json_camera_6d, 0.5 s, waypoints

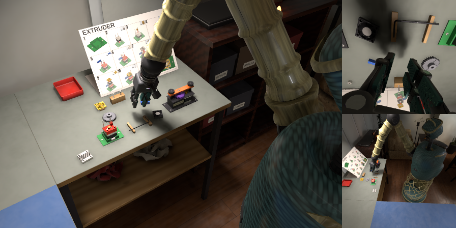R -131 -57 1237, -30 54 79, -90 12 -43, 28. Base. Camera 895, 2 -73 -68
{"arm": {"position": [-0.131, -0.057, 1.237], "rotation": [0.323, 0.836, -0.445, -0.896, 0.119, -0.427], "gripper": 0.028}, "base": [0.000, 0.000, 0.000]}

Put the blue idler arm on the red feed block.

{"arm": {"position": [-0.106, -0.065, 1.266], "rotation": [-0.394, 0.698, -0.599, -0.873, -0.487, 0.007], "gripper": 0.028}, "base": [0.000, 0.000, 0.000]}
